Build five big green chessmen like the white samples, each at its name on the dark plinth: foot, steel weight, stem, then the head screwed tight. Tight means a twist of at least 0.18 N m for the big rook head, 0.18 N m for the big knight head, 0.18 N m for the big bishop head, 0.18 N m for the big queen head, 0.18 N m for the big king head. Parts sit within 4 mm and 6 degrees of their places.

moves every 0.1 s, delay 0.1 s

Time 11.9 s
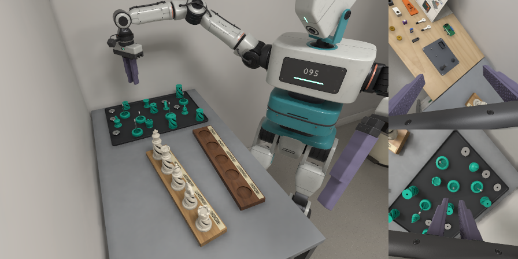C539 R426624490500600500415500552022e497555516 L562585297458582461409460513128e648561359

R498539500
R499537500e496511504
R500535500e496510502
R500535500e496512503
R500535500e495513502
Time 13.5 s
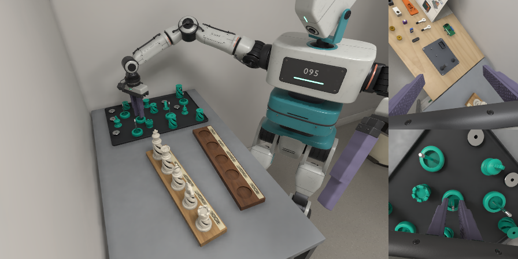C539 R426669490500600500415500552022e489573517 L562585297458582461409460513128e648561359

hold
hold
hold
hold
R501497499
R511484497e508484506
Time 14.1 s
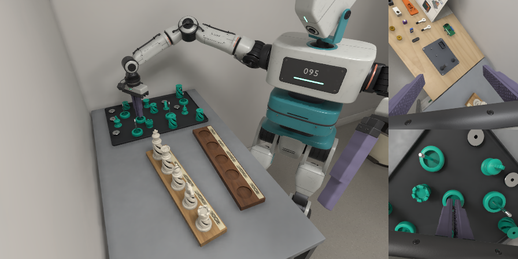C539 R426669490500600500415500552005e489573517 L562585297458582461409460513128e648561359

R522469496e516470512
R531463496e521463513
R536465496e524463512
R538467496e527464511
R538469496e527468509
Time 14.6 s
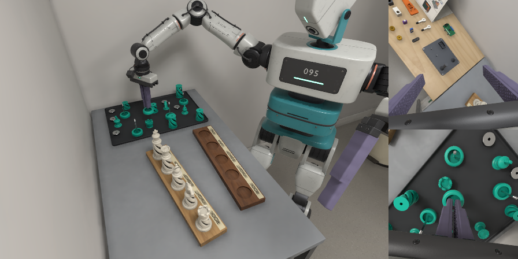C539 R440653488499600500415499552005e498558523 L562585297458582461409460513128e648561359

R534478496e523475507 L500500500
R528488497500500499500e517483505
R516496498
R505499500
hold
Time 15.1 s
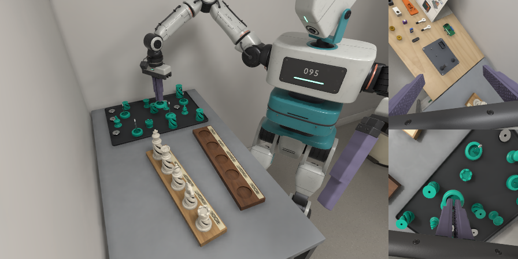C539 R454645486499600500415499552005e509546527 L562585297458582461409460513128e648561359

hold
R500499499
R500494500e500495499 L500495500e501496500
R500487500e500486499 L500486500e501487500
R500481500e500480500 L500480500e501480500
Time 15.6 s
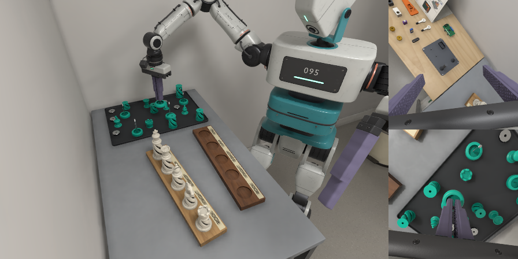C539 R454643486500600500415500552005e509545527 L562583297458582461409460513128e648561359

R500479500e500479500 L500479501e501479500
R500483500e500483500 L500484500e501484500
R500491500e500491500 L500491499e501491500
hold
hold
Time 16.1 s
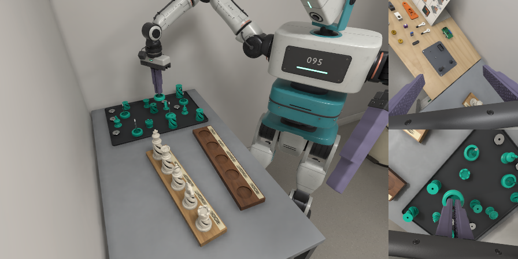C539 R454635486500600500415500552005e509536527 L562575297458582461409460513128e648551359

hold
hold
hold
Re498512511
Re496522520
Re495526521
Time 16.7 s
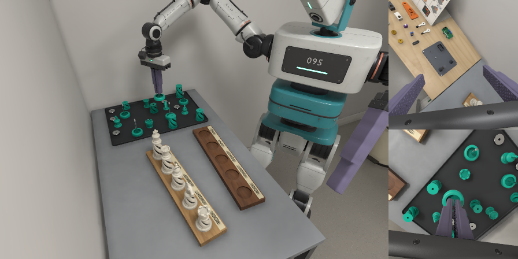C539 R454635486500600500415500552005e509538529 L562575297458582461409460513128e648551359

Re494526518
Re494527516
Re495527514
Re495528512
Re495527510
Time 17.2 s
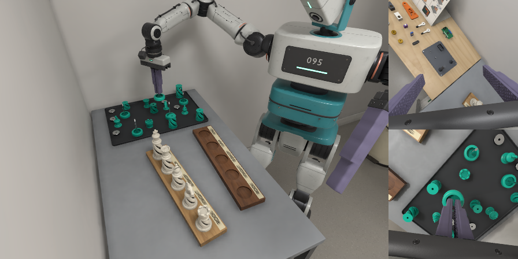C539 R454635486500600500415500552005e506553539 L562575297458582461409460513128e648551359

Re495525507
Re496524506
Re496523504
R500500500e496522503
Re496518501
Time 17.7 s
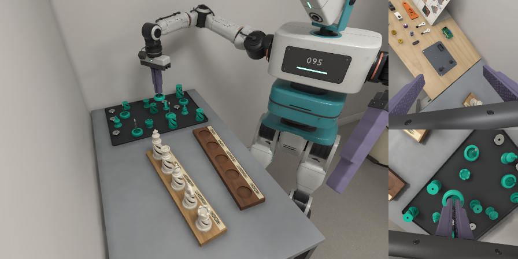C539 R454635486500600500415500552005e504566543 L562575297458582461409460513128e648551359

Re497517501
Re497516500
Re498513500
Re498513500
Re498513500
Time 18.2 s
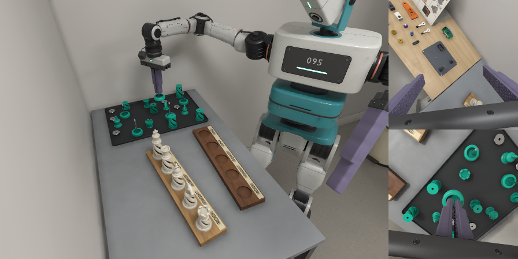C539 R454635486500600500415500552005e502575544 L562575297458582461409460513128e648551359

hold
hold
hold
hold
R513503482
R526506465
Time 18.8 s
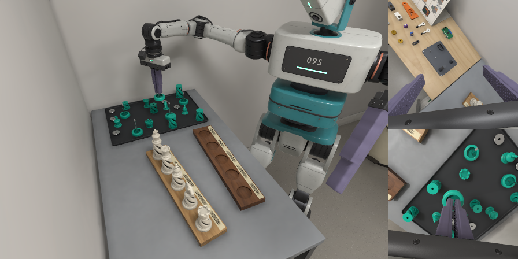C539 R454635486500600500415500552005e502579544 L562575297458582461409460513128e648551359

R531506459
R531506459
R531507459 L500500501
R531507459
R530506459
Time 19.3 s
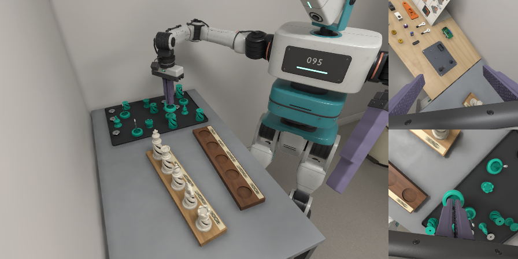C539 R470638465499600501415499552005e495581535 L562575297458582461409460513128e648551359

R530506459
R530507459
R530507459
R531507459499500499500e487508461
R531506459
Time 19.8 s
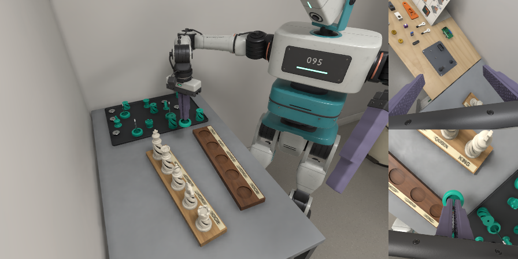C539 R486641445499600501415499552005e486587517 L562575297458582461409460513128e648551359

R530506459
R530507460
R530507460
R531506459
R530506459
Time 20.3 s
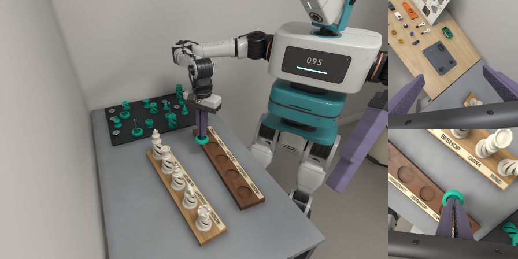C539 R505646421500600501415500553005e483592491 L562575297458582461409460513128e648551359

R530506459
R530507459e511502454
R530507459
R530506459
R530506460
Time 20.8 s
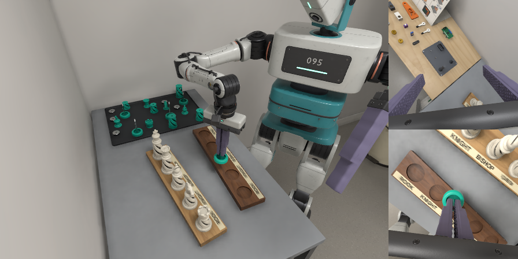C539 R522649398500600501415500553005e489595464 L562575297458582461409460513128e648551359

R531506460
R529507461
R523514469
R515519479
R507513489
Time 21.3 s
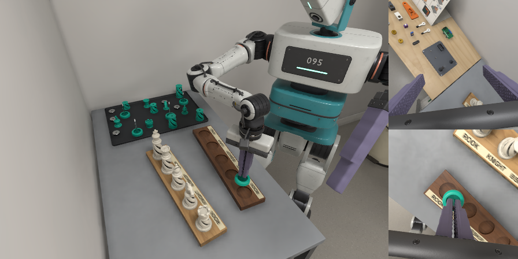C539 R538654378500600501415499553005e503597443 L562575297458582461409460513128e648551359

R502504497
hold
hold
R499508500
R498516501
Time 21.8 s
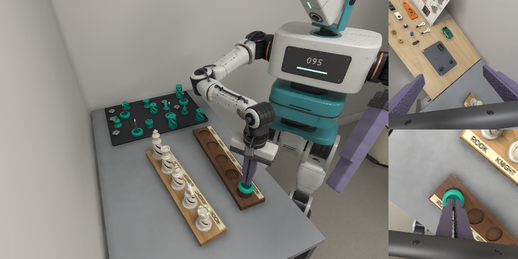C539 R540658375500600500415500553005e505599441 L562575297458582461409460513128e648551359

R498517501
R499514501
R500511501
R500508500
R500505499
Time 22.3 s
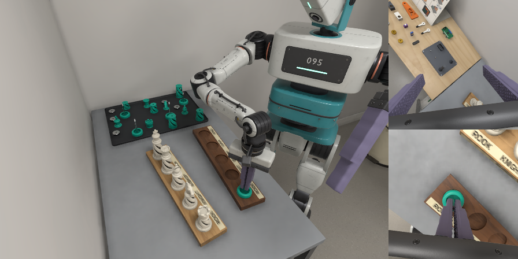C539 R540665375500600500415500552005e505603442 L562575297458582461409460513128e648551359

R500502500e500497499
hold
hold
R500501500500500500540
hold
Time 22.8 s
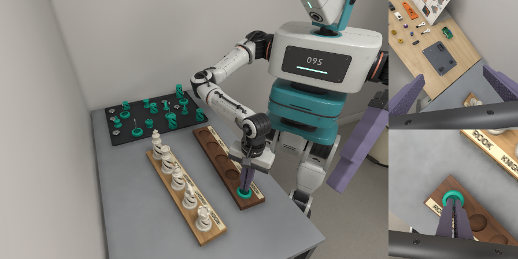C539 R539666375500600500415500552005e505602442 L562575297458582461409460513128e648551359

hold
hold
hold
hold
R500497500
R499481500
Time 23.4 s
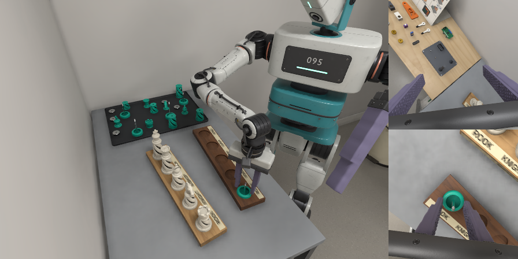C539 R539667375500600500415500552045e505602442 L562575297458582461409460513128e648551359

R497464502
R488463510500502501500
R476472519499504501500
R466485527498506501500
R460495531498507502500
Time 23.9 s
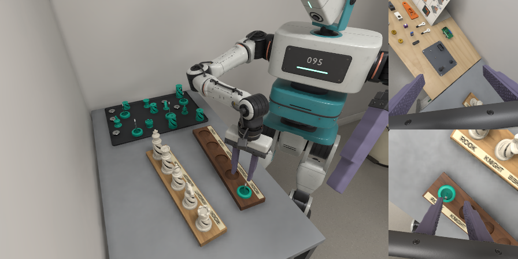C539 R534652380499600499417500555045e500596446 L562575297458582461409460513128e648551359

R458500533499507502500e477496541
R457500534499507502500
R457499534498508502500
R456499534498508503500
R456500534499507503500
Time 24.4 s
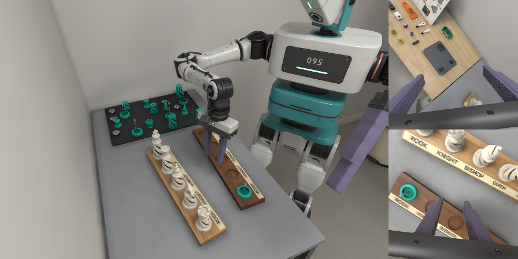C539 R510650397495600494425500566045e487595470 L562575297458582461409460513128e648551359

R457500534499507502500
R457499534498507502500
R457499535498507503500
R457499534498508503500
R457499534498508502500
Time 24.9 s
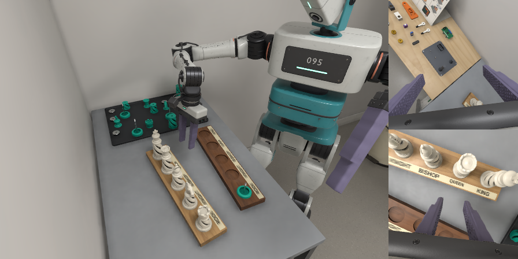C539 R486650416489599491435499576045e483593496 L562575297458582461409460513128e648551359

R456499534498507502500
R456499534498507503500
R457499534499507503500
R457499535499507503500
R456500535499508503500
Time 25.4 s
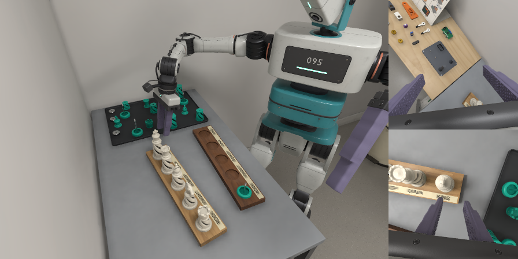C539 R461649435484598489446500584045e486589515 L562575297458582461409460513128e648551359

R456499534499508504500
R457499534499507504500
R457498535499507504500
R456498535499508504500
R456499535500508503500
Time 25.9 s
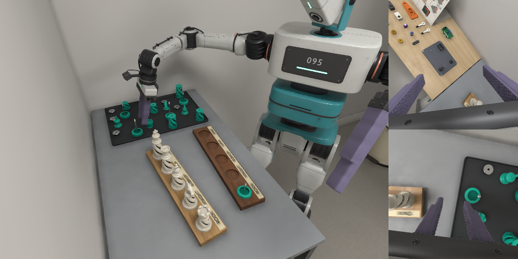C539 R437649453477597490459500591045e490586526 L562575297458582461409460513128e648551359

R457500534500507503500
R457499534499507504500
R456498535499508504500
R456499535499508504500
R457500534499507504500
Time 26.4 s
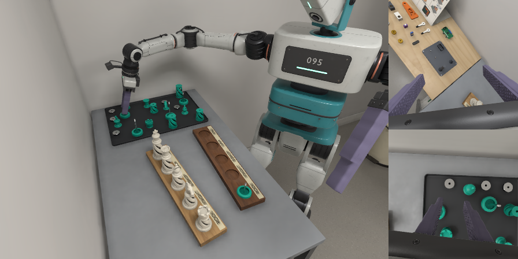C539 R412648473470595492472499596045e490585526 L562575297458582461409460513128e648551359

R457500534499507504500e493502485
R462505529499507504500e491502481
R469512523500506503500
R480521514
R491528505500501502500
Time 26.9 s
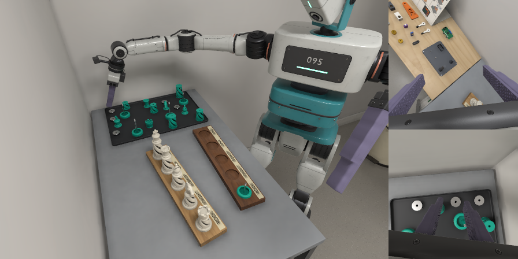C539 R392650489465593494484501599045e486588516 L562575297458582461409460513128e648551359

R497530501
R499527500
R500516499
R500505499
R500500500
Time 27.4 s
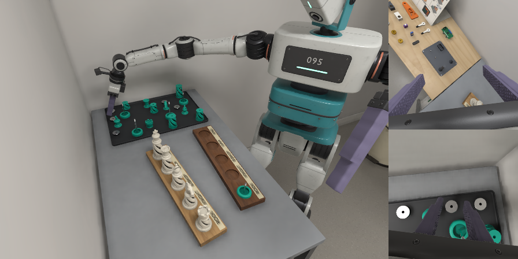C539 R388665491463593494486500599045e486592513 L562575297458582461409460513128e648551359

hold
R500502500
R500511499
R500521499
R500523499
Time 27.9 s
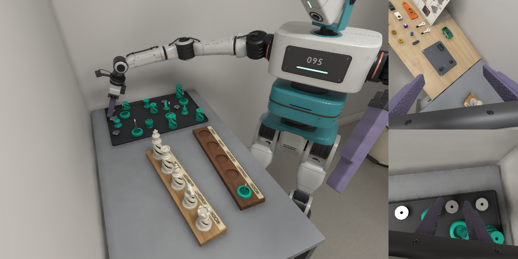C539 R388667491463593494486500599045e486593512 L562575297458582461409460513128e648551359

R500519499
R500510500
hold
hold
hold
R500500500500500500460
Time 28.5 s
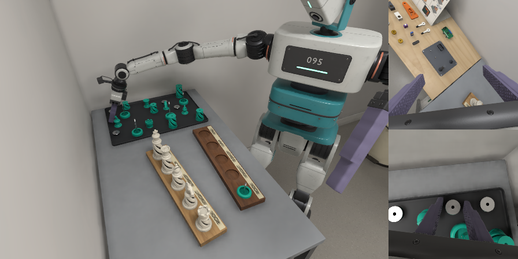C539 R388675491463593494486500599045e486597509 L562575297458582461409460513128e648551359

R500500500500500500460
R500500500500500500460
hold
R500500500500500500460
hold
R500497500
R500481500
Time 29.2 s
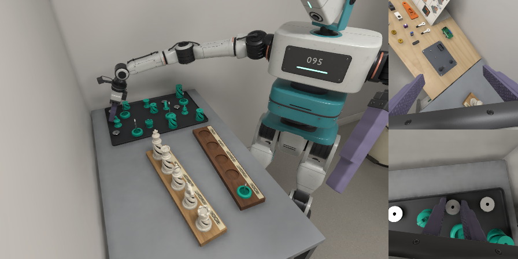C539 R388674491463593494486500599032e486597509 L562575297458582461409460513128e648551359

R501463499
R505456497
R509459492500499499500
R520471483500496499500
R531484474500493500500
